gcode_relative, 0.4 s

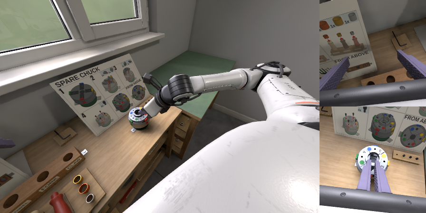R 462 -169 129, 59 24 -77, 39 -92 1, 9. L 506 321 193, 57 10 -82, 17 -98 0, 128. Base. Camera 137 -46 504, 58 -39 -71, -56 -83 0

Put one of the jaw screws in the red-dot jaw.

T1 G91 G1 X-0.8 Y0.5 Z-1.8 A0.6 B-0.1 C-0.2 S0.0
